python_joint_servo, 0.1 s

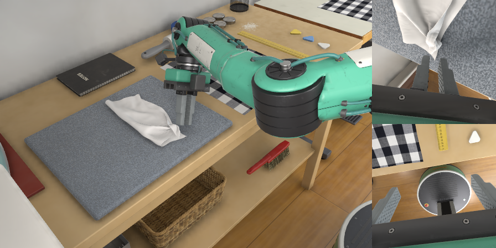R joints 106 16 -90 88 -75 94 -107, 578 6 277, 0 0 -100, 0 -100 0, 110. L joints 73 54 -81 78 63 -110 20, 602 524 52, -29 45 -85, -10 -89 -44, 15. Torso joints 590. Camera 102 962 590, 58 -51 -64, -69 -73 -4
right.servo_j([1.842, 0.280, -1.575, 1.542, -1.314, 1.648, -1.869])
right.gripper.move(0.110)
left.servo_j([1.275, 0.934, -1.417, 1.355, 1.096, -1.914, 0.345])
left.gripper.move(0.015)
torso.move(0.590)

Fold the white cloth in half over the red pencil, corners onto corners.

right.servo_j([1.843, 0.279, -1.574, 1.541, -1.313, 1.649, -1.870])
left.servo_j([1.259, 1.002, -1.346, 1.393, 1.176, -1.820, 0.312])
